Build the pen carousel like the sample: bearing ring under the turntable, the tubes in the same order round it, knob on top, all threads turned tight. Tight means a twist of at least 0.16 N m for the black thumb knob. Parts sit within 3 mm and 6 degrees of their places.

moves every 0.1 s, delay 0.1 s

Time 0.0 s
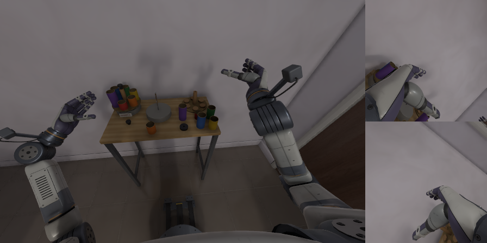C545 R547540356444489582583496556096t515488623i521606624m504606625r487607622l472604602e600611282 L412570343590483539542525413096t515512623i521394624m504394625r487393622l472396602e417631246 E493545

hold
B500500496
B500500487
B500500473
B500500460
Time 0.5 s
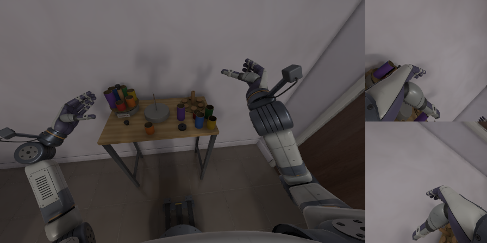C545 R547540356444489582583496556096t515488623i521606624m504606625r487607622l472604602e600611283 L412570343590483539542525413096t515512623i521394624m504394625r487393622l472396602e417631245 E493545

B500500449
B500500439
B500500432
B500500428
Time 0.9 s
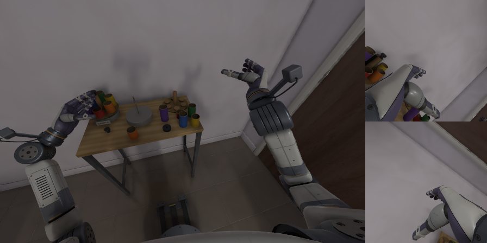C545 R547540356444489582583496556096t515488623i521606624m504606625r487607622l472604602e599611284 L412570343590483539542525413096t515512623i521394624m504394625r487393622l472396602e417631244 E493545

B500500426
B500500426
B500500428
B500500433
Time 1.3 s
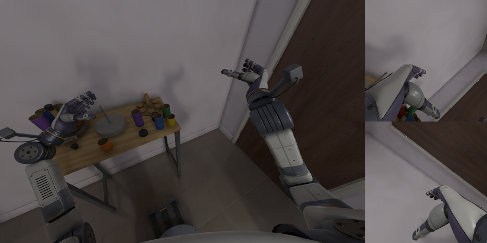C545 R547540356444489582583496556096t515488623i521606624m504606625r487607622l472604602e599611285 L412570343591483539542525413096t515512623i521394624m504394625r487393622l472396602e417631244 E493545

B500500441
B500500450
B500500461
B500500474
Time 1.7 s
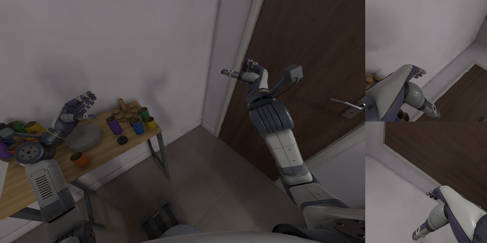C545 R547540356444489582583496556096t515488623i521606624m504606625r487607622l472604602e599611283 L412570343591483539542525413096t515512623i521394624m504394625r487393622l472396602e417631245 E493545

B500500488
hold
hold
B500500500 E504499
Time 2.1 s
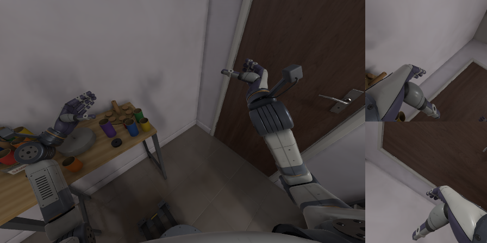C545 R547540356444489582583496556096t515488623i521606624m504606625r487607622l472604602e600611282 L412570343590483539542525413096t515512623i521394624m504394625r487393622l472396602e417631246 E493545

E523496
E553491
E587485
E614481
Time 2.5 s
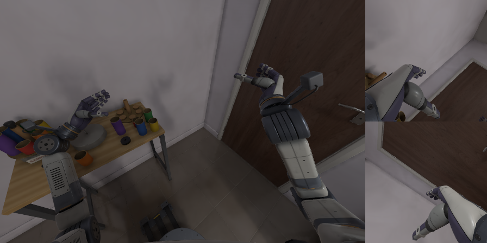C544 R563540349455489589589496545096t515488623i521606624m504606625r487607622l472604602e606612268 L427571353595483527531525408096t515512623i521394624m504394625r487393622l472396602e420632256 E501544

E626479
E621480
E601483
E567488
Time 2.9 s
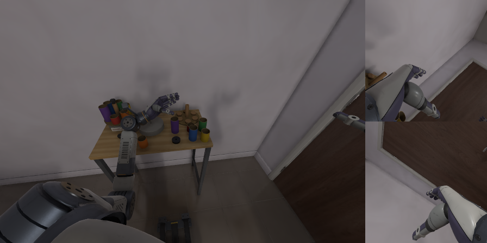C539 R615542301505489599600496494096t515488623i521606624m504606625r487607622l472604602e612613209 L499572372596483476481525405096t515512623i521394624m504394625r487393622l472396602e445633291 E531539

hold
hold
hold
hold
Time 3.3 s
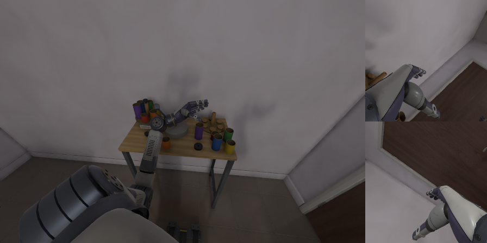C537 R625543280522489597597496477096t515488623i521606624m504606625r487607622l472604602e607614190 L524573370590483460465525410096t515512623i521394624m504394625r487393622l472396602e457634299 E540537

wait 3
Lm500503500
Li498500500m500520498r500513502l500503502
Li496500500m500547483r501546492l502524507
Li495500500m502555459r502561468l506556494
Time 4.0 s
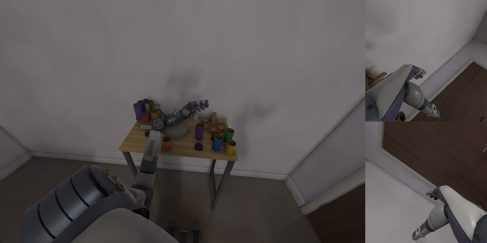C537 R626543279522489597597496477096t515488623i521606624m504606625r487607622l472604602e607614190 L524573370590483460465525410096t515512623i520394624m504408624r488402623l472398604e457634300 E541537

Lm503538455r502548450l507560465
Li498500500m502514469r502520459l504536454
Ll501508468
Lm500500496l500499486
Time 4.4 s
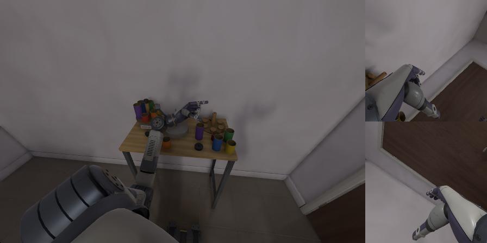C537 R626543279522489597597496477096t515488623i521606624m504606625r487607622l472604602e607614190 L524573370590483460465525410071t515512623i516395624m506456577r490460573l478462568e457634300 E541537

Lt500498501i500502501r500499494
L500502500499499502500t500488501i500511501
L500505500498496504500i500512501
L499509500497493507500t500487501i500511500
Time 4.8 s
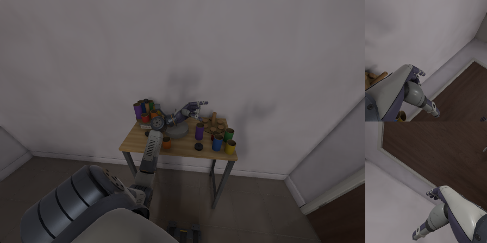C537 R626543279522489597597496477096t515488623i521606624m504606625r487607622l472604602e607614190 L524574370591484462466524409062t515507624i515403626m506456575r490460566l479461560e456634299 E541537

L498512499497490510500
L497514499496488512500t500502499i500503500
L498515499495487513500t500495500i500511500m500500498r500500499l500499498
L498515500495487513500t500500499i500502501m500500499r500501500l500500499
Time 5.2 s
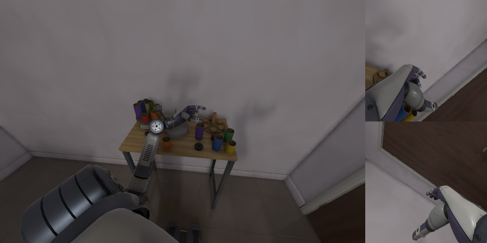C537 R626543279522489597597496477096t515488623i521606624m504606625r487607622l472604602e607614190 L523580370597497477478514404050t515498625i515411625m506456574r490460566l478461560e450635295 E541537

L498515500495487513500t500498499i500498500
L499516500495486513500m500500501r500500501
L499516500495487513500e510504491
L499516500495487513500e513504494
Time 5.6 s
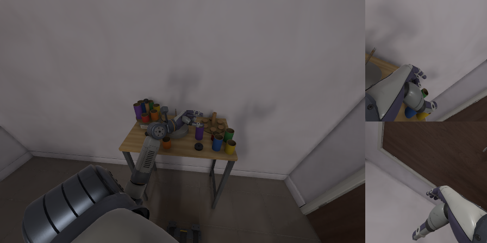C537 R626543279522489597597496477096t515488623i521606624m504606625r487607622l472604602e607614190 L523587371599515496496504400047t515496624i515411625m506456574r490460566l478461559e447636291 E541537

L500515501495487514500e514503496
L500516501495486514500e512502498
L499515500495486514500e502499503
L499516500495487513500e500499506
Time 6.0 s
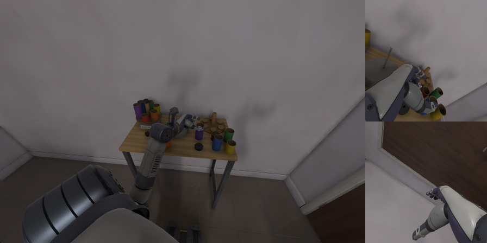C537 R626543279522489597597496477096t515488623i521606624m504606625r487607622l472604602e607614190 L522595372593535514516497401047t515496624i515411625m506456574r490460566l478461559e452637289 E541537

L499516501495487513500e508499505
L500517501495487513500e514499504
L501518501494487514500e506497510
L501521501494486514500e502497512
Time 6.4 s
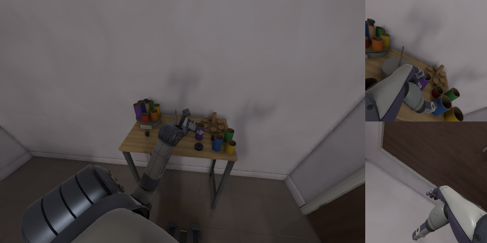C537 R626543279522489597597496477096t515488623i521606624m504606625r487607622l472604602e607614190 L522603372580553528536495407047t515496624i515411625m506456574r490460566l478461559e455637290 E541537

L500523501495486514500
L500527501495487514500
L501532501495487513500e510500501
L502538501496489511500e497499502
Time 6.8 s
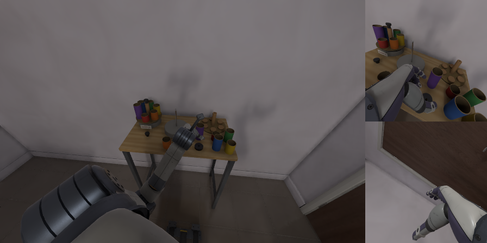C537 R626543279522489597597496477096t515488623i521606624m504606625r487607622l472604602e607614190 L521614373561570537555497416047t515496624i515411625m506456574r490460566l478461559e459636293 E541537

L501544502497492509500e490500498
L499541501497495505500e491502492
L499529500499498502500
L500516499
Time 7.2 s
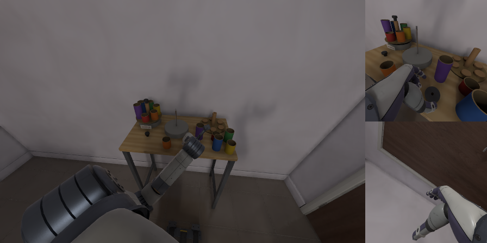C537 R626543279522489597597496477096t515488623i521606624m504606625r487607622l472604602e607614190 L521632373549578540564500423047t515496624i515411625m506456574r490460566l478461559e456637292 E541537

hold
hold
hold
hold
L504502503
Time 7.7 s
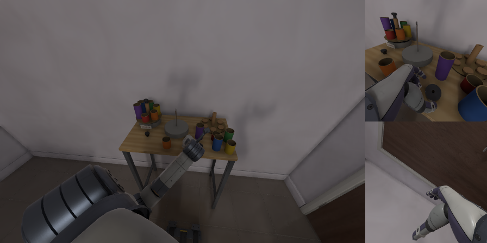C537 R626543279522489597597496477096t515488623i521606624m504606625r487607622l472604602e607614190 L521634373548578540564500423047t515496624i515411625m506456574r490460566l478461559e455637290 E541537

L508506506
L509512508
L508517507
L505517504
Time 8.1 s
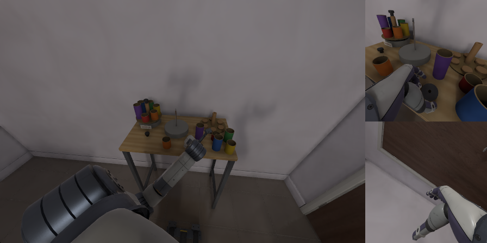C537 R626543279522489597597496477096t515488623i521606624m504606625r487607622l472604602e607614190 L524638376548578540564500423047t515496624i515411625m506456574r490460566l478461559e457637291 E541537

L502513501
L500506500
hold
hold
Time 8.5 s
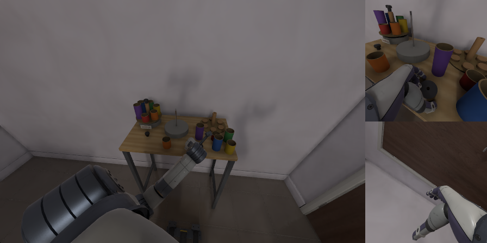C537 R626543279522489597597496477096t515488623i521606624m504606625r487607622l472604602e607614190 L525642377548578540564500423047t515496624i515411625m506456574r490460566l478461559e457638289 E541537

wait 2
Lt500493500i500506500
hold
Lt500494500i500505500
Lt500495500i500505500
Li500505500
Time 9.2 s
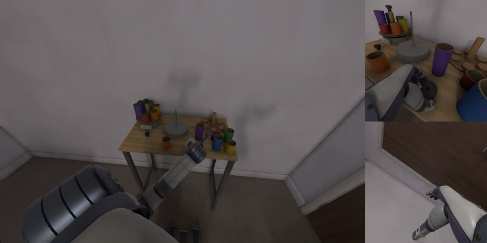C537 R626543279522489597597496477096t515488623i521606624m504606625r487607622l472604602e607614190 L525642377548578540564500423038t515489624i515417625m506456574r490460566l478461559e457638289 E541537

Lt500496500i500505500
Lt500501500i499500500
Lt500495500i500506500m500500499r500500499
Lt501488499i501512499m500500497r500500497l501499498
Lt501482498i502517497l501499497
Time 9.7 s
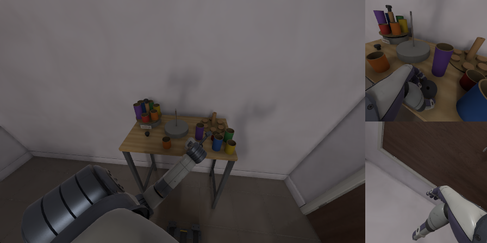C537 R626543279522489597597496477096t515488623i521606624m504606625r487607622l472604602e607614190 L525642377548578540564500423034t515487624i515421625m506456574r490460566l478461559e457638290 E541537

L500496500m500500497r500500497
L500487500t501481497i502518497m500500497r500500497l501500498e501498507
L497475502i501517497m500500497r500500497l501500498e503496512
L491464505499499500500m500500497r500500497l500500498e505495516
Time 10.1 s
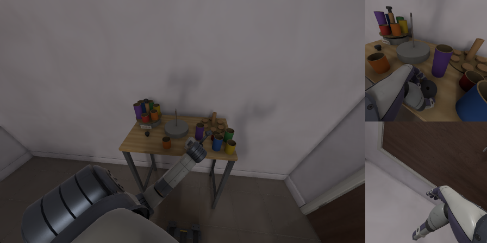C537 R626543279522489597597496477096t515488623i521606624m504606625r487607622l472604602e607614190 L525640377548578540564500423031t515486624i516423625m506456570r490460562l479460556e457637291 E541537

L483459510499497500500m500500497r500500497l500500498e505494520
L475460516500496500500e501492522
L468464520500495500500m500500497r500499497l500499498e497491522
L463468522500494500500e494490522
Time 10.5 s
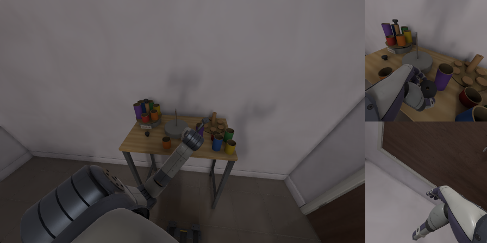C537 R626543279522489597597496477096t515488623i521606624m504606625r487607622l472604602e607614190 L518624381547578541566500425031t515485624i515423625m506456566r490460559l479460554e459635299 E541537

L462470523500493500500e493490522
L462471523500493500500m500499498r500499499l500499499e493489522
L462472523500494500500e492487522
L461472524500494500500e492486523
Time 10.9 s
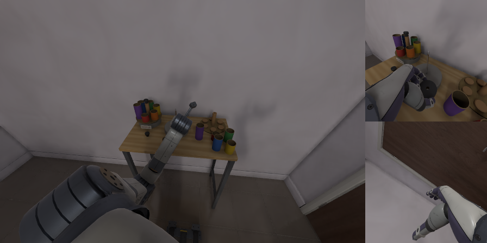C537 R626543279522489597597496477096t515488623i521606624m504606625r487607622l472604602e607614190 L501610391543578545573499432031t515485624i515423625m506456564r490459557l478459552e456630308 E541537

L462472523500493501500r499499499e492485523
L465473521500494501500e492484521
L472478517500495500500e493486517
L479484512501496500500
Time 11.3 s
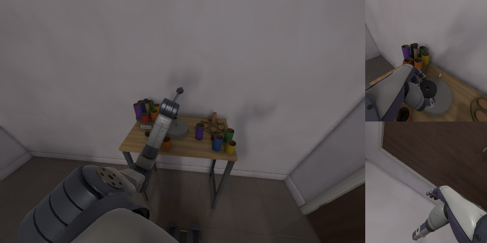C537 R626543279522489597597496477096t515488623i521606624m504606625r487607622l472604602e607614190 L485598401539578549579499439032t515485624i515423625m506455563r490458556l478459551e453623318 E541537

L488491507
hold
L499500501
L500500500
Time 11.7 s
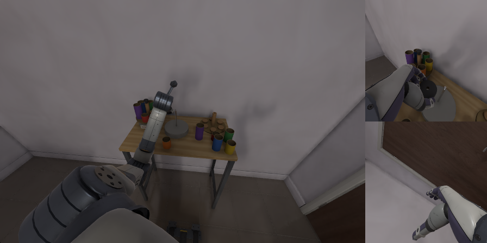C537 R626543279522489597597496477096t515488623i521606624m504606625r487607622l472604602e607614190 L479594404537578551581500441032t515485624i515423625m506455563r490458556l478459551e451621321 E541537

hold
hold
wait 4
L505500507
L512500515
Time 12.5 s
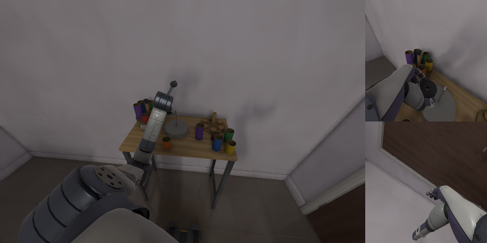C537 R626543279522489597597496477096t515488623i521606624m504606625r487607622l472604602e607614190 L479594404537578551581500441032t515485624i515423625m506455563r490458556l478459551e451621321 E541537

L519500524
L522501528t500481497r500499500
L518503523
L511506514
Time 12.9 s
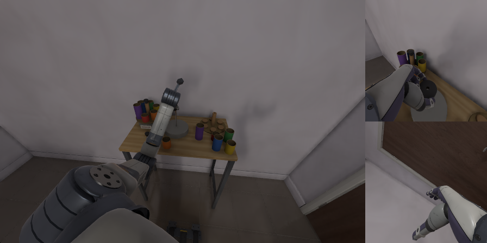C537 R626543279522489597597496477096t515488623i521606624m504606625r487607622l472604602e607614190 L487594415537578550581500441032t515485624i515423625m506455563r490457556l478459551e457617326 E541537

L504504506
hold
L500500500
hold
hold
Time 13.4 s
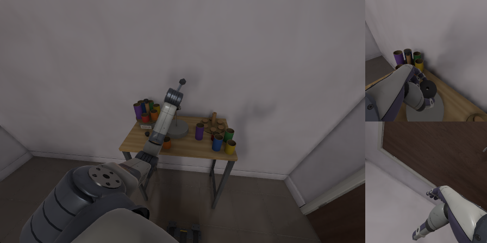C537 R626543279522489597597496477096t515488623i521606624m504606625r487607622l472604602e607614190 L489595417537578551581500441032t514485624i515423625m506455563r490457556l478459551e459616327 E541537

hold
L500501500
L500503500
L500504500
L500505499
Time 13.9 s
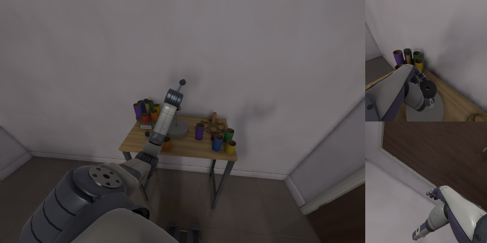C537 R626543279522489597597496477096t515488623i521606624m504606625r487607622l472604602e607614190 L489596418537578551581500441032t514485624i515423625m506455563r490457556l478459551e459617327 E541537

L500505499
L500504500
L500503500
L500502500
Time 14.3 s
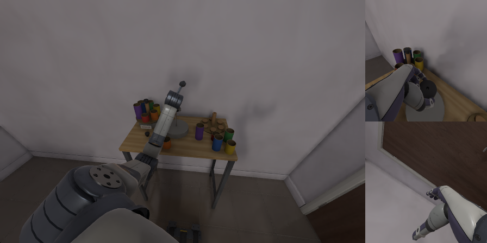C537 R626543279522489597597496477096t515488623i521606624m504606625r487607622l472604602e607614190 L489598417537578551581500441032t514485624i515423625m506455563r490457556l478459551e459618326 E541537

hold
hold
L500509500e495503497
L500520500e493508492
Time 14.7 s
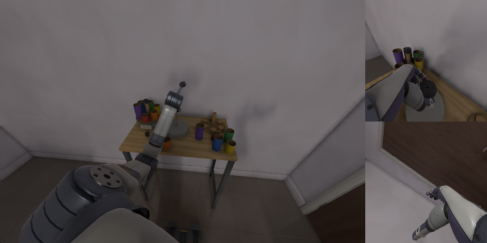C537 R626543279522489597597496477096t515488623i521606624m504606625r487607622l472604602e607614190 L489599417537578551581500441032t514485624i515423625m506455563r490457556l478459551e459618325 E541537

L500531500e494512486
L500538500e494514482
L500541499e493514481
L500541499e494513482
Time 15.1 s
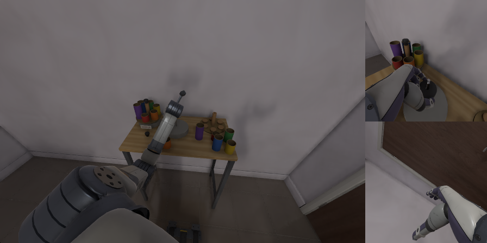C537 R626543279522489597597496477096t515488623i521606624m504606625r487607622l472604602e607614190 L489613417537578551581500441032t514485624i515423625m506455563r490457556l478459551e456622320 E541537

L500539500e496511483
L500536500e497509486
L500526500e497506490
L500517499
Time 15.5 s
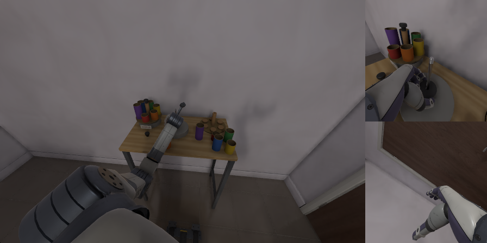C537 R626543279522489597597496477096t515488623i521606624m504606625r487607622l472604602e607614190 L489629417537578551581500441032t514485624i515423625m506455563r490457556l478459551e454627313 E541537

L500508499t502481497
hold
hold
hold
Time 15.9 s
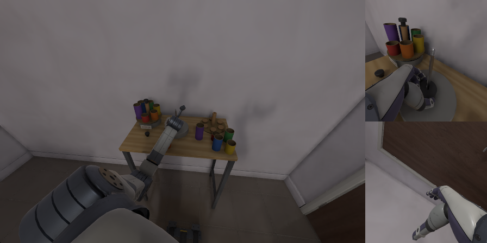C537 R626543279522489597597496477096t515488623i521606624m504606625r487607622l472604602e607614190 L489632417537578551581500441032t515485624i515422625m506455563r490457556l478459551e454628311 E541537

Lt501491499i501509499
Lt499500500i500501500
L500500501t500502500i500498500
Lt500504500i500496500
Lt500506500i500494500m500501503r500501502l500501501
Lt500506500m500501507r500502504l500501504
Lt500505500m500502507r500501503l500501503
Lm500500506r500501506l501501505
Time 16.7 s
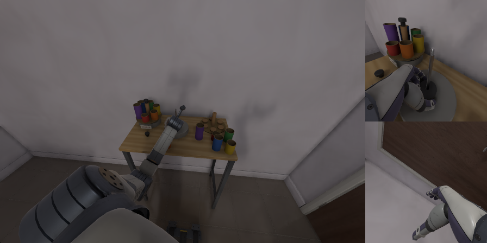C537 R626543279522489597597496477096t515488623i521606624m504606625r487607622l472604602e607614190 L489632417537578551581500441041t515491624i515416625m506456566r490458558l478459553e454628311 E541537

L500499500t500499500m500500505l501501504
Lr500501505l501501504
L500496499r500500502
L499490499m500500501r500500502
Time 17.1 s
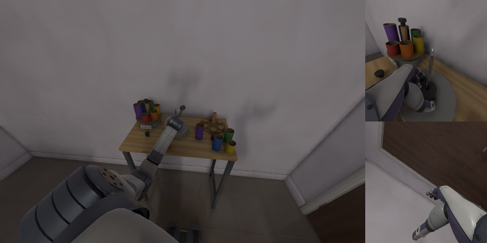C537 R626543279522489597597496477096t515488623i521606624m504606625r487607622l472604602e607614190 L489632417537578551581500441042t515493624i515415625m506457573r490460564l479461558e454628311 E541537

L496485495
L492483489
L490485486
L491489487
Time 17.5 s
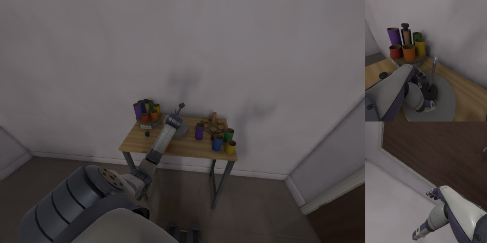C537 R626543279522489597597496477096t515488623i521606624m504606625r487607622l472604602e607614190 L487626415537578551581500441041t515492624i515415625m506457574r490460566l479461559e452628311 E541537

L494495492
L498499497
hold
hold
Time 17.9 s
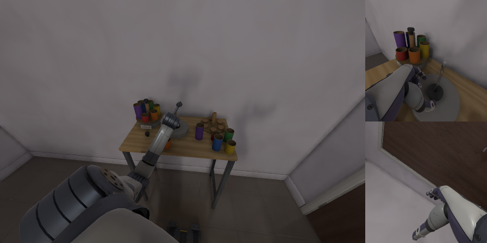C537 R626543279522489597597496477096t515488623i521606624m504606625r487607622l472604602e607614190 L485623411537578551581500441041t515492624i515415625m506457574r490460566l479461559e451629310 E541537

L500500500
hold
Lt500502500i501497500m500500504
Lt500508501i504490501m499498521
Lt500515500i505485500m498478542
Lt500517499i506486500m500445544
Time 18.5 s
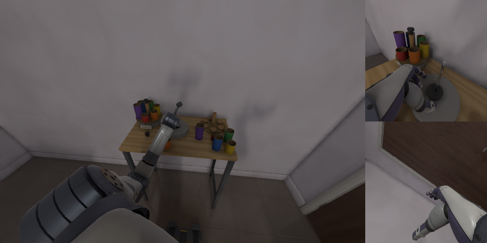C537 R626543279522489597597496477096t515488623i521606624m504606625r487607622l472604602e607614190 L485623411537578551581500441051t515498625i517407626m506457589r490460566l479461559e451629310 E541537

Lt500512498i505492499m501447527
Li504495499m502461507
Lm501483499
Lm500492499
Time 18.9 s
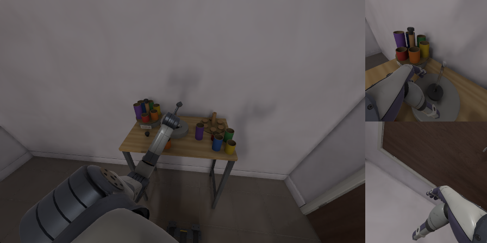C537 R626543279522489597597496477096t515488623i521606624m504606625r487607622l472604602e607614190 L485623411537578551581500441096t515512623i524396625m506398626r490460566l479461559e451629310 E541537

L500499500t500495502i500506501m500506500
L500492500t500488501i500512501m500513500
L500482500i500513500m500512500e500494510
L500468500t500489500i500510499m500512500e502490517
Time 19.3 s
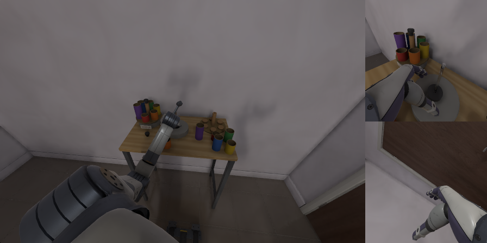C537 R626543279522489597597496477096t515488623i521606624m504606625r487607622l472604602e607614190 L485621411537578551581500441086t515506624i524405626m506404625r490460566l479461559e451628310 E541537

L501458500i500511500m500512500e506486522
L504451501t500494499i500513500m500512500e510482527
L510451503500501500500t500489500i500506500m500505500e514479529
L523459506500503499500t500488500i500505500m500505500e521479527
